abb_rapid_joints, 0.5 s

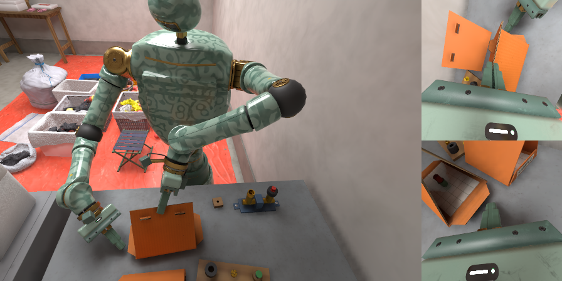R joints 39 24 -35 78 -125 63 -65, 586 -102 25, 38 70 -61, 88 -47 1, 0. L joints 115 19 -122 112 -142 61 16, 519 23 161, 56 -22 -80, -82 -24 -51, 2. Torso joints 346. Base. Camera 803 164 709, -74 -3 -67, -10 99 6
T_ROB_R: MoveAbsJ [39.1,24.1,-34.8,77.9,-125.0,63.1,-64.8], vmax, fine, tool0;
T_ROB_R: g_MoveTo 0.0;
T_ROB_L: MoveAbsJ [114.8,18.6,-121.9,111.5,-142.0,60.5,15.6], vmax, fine, tool0;
T_ROB_L: g_MoveTo 2.1;
Set_torso [346.1];
Set_base [0.0,0.0,0.0];

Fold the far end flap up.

T_ROB_R: MoveAbsJ [38.6,22.6,-35.8,78.3,-127.1,61.7,-62.3], vmax, fine, tool0;
T_ROB_L: MoveAbsJ [112.8,18.2,-122.5,110.9,-144.5,60.4,16.8], vmax, fine, tool0;
T_ROB_L: g_MoveTo 0.0;
